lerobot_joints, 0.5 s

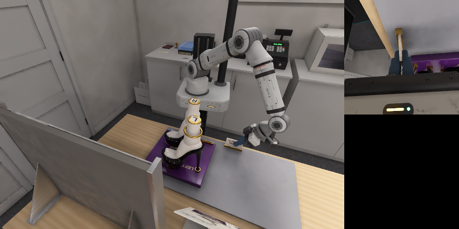R joints -44 49 94 -23 71 157, 459 265 50, -10 -61 -78, 99 -17 0, 3. Torso joints 594. Base. Camera 1154 132 702, -77 -22 -59, -26 96 -2
{"j1.pos": -43.5, "j2.pos": 49.1, "j3.pos": 93.5, "j4.pos": -23.2, "j5.pos": 71.1, "j6.pos": 157.4, "grip.pos": 3, "t1.pos": 594.1, "forward.pos": 0.0, "left.pos": 0.0, "turn_left.pos": 0.0}

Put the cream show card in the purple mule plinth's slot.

{"j1.pos": -36.8, "j2.pos": 38.3, "j3.pos": 103.5, "j4.pos": -25.4, "j5.pos": 67.4, "j6.pos": 152.3, "grip.pos": 0, "t1.pos": 594.1, "forward.pos": 0.0, "left.pos": 0.0, "turn_left.pos": 0.0}
